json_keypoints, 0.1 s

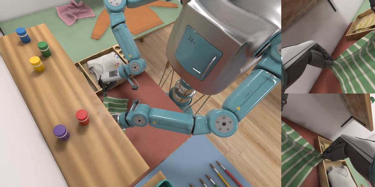R 500 -189 110, 23 -15 -96, 80 -53 27, 0, tips 16 40 125, 22 50 125, 6 50 125. L 615 -16 110, 23 -15 -96, -80 53 -27, 0, tips 14 -40 125, 22 -51 126, 5 -51 126. Base. Camera 715 248 866, -39 -35 -85, -79 61 11
{"right": {"points": [472.9, -171.3, 225.4, 492.0, -183.4, 107.2, 508.1, -194.1, 112.6], "thumb": [15.6, 40.2, 125.1], "index": [22.1, 49.6, 125.5], "middle": [6.4, 49.5, 125.4]}, "left": {"points": [588.0, 1.9, 225.3, 607.1, -11.2, 107.2, 623.1, -21.8, 112.6], "thumb": [13.7, -40.2, 124.7], "index": [21.6, -51.3, 125.6], "middle": [4.8, -50.7, 125.7]}, "base": [0.0, 0.0, 0.000]}

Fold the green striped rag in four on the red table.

{"right": {"points": [470.0, -167.4, 225.1, 476.9, -171.5, 105.0, 493.2, -182.8, 107.9], "thumb": [19.0, 71.6, 110.5], "index": [18.2, 29.3, 115.7], "middle": [5.1, 39.4, 119.8]}, "left": {"points": [588.1, 4.7, 225.0, 594.9, -0.4, 104.9, 611.2, -11.6, 108.0], "thumb": [18.9, -70.6, 110.2], "index": [18.9, -32.2, 115.7], "middle": [5.0, -40.7, 119.8]}}
